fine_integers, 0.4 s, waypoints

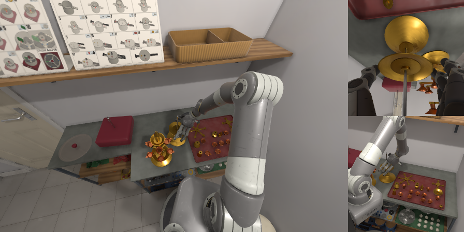R 505 304 145, -20 51 -83, -94 -35 1, 127, tips 0 -79 176, 30 95 176, 0 72 178, -30 96 176. Base. Head 18 50. Camera 13 181 908, 61 19 -77, 30 -95 0
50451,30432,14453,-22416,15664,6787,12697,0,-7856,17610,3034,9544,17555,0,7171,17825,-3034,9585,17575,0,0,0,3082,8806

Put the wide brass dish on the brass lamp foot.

50445,30444,8363,-22406,15654,6702,11199,0,-5945,17880,3034,9527,17545,0,4284,17944,-3034,9552,17589,-16,0,3,3072,8805
